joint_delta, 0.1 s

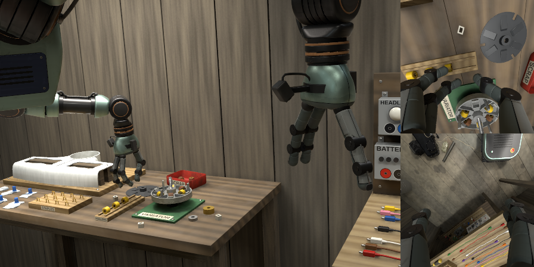R joints -30 130 108 -60 50 108, 447 -431 1121, 0 0 -100, 0 100 0, 126, tips 0 -75 146, 12 74 147, -12 74 147. L joints -16 50 101 47 -78 -146, 372 466 882, 7 2 -100, 90 42 8, 31, tips 0 19 145, 12 -41 146, -12 -18 147. Torso joints 836. Base. Camera 28 -981 1323, 37 91 -21, 92 -39 -7

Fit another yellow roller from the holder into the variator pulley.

R499502499502499499500 L468503519515485406501t500500500i500500500m500500500
